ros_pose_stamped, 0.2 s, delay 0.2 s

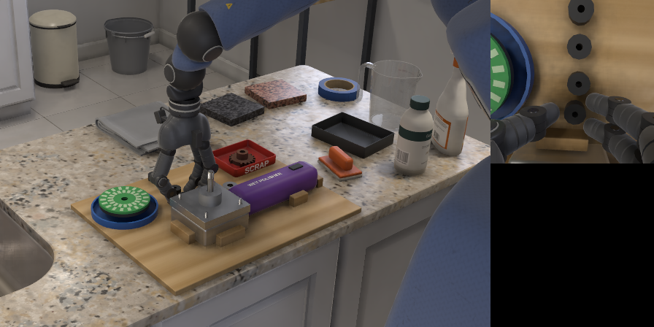R 763 5 952, 0 1 -100, -3 -100 -1, 27, tips 0 -26 176, 15 24 178, -15 24 178. Base. Camera -369 880 1784, 65 -60 -47, -66 -75 4
pose: {position: {x: 0.7631, y: 0.0051, z: 0.9518}, orientation: {x: -1.000, y: 0.014, z: -0.001, w: 0.004}}
gripper: {position: 0.0273}
thumb: {thumb_x: 0.0000, thumb_y: -0.0257, thumb_z: 0.1761}
index: {index_x: 0.0152, index_y: 0.0242, index_z: 0.1777}
middle: {middle_x: -0.0152, middle_y: 0.0240, middle_z: 0.1780}
base: {forward: 0.0000, left: 0.0000, turn_left: 0.000}

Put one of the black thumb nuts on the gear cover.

pose: {position: {x: 0.7637, y: 0.0042, z: 0.9504}, orientation: {x: -1.000, y: 0.015, z: 0.000, w: 0.005}}
gripper: {position: 0.0227}
thumb: {thumb_x: 0.0000, thumb_y: -0.0217, thumb_z: 0.1761}
index: {index_x: 0.0152, index_y: 0.0202, index_z: 0.1777}
middle: {middle_x: -0.0152, middle_y: 0.0191, middle_z: 0.1780}
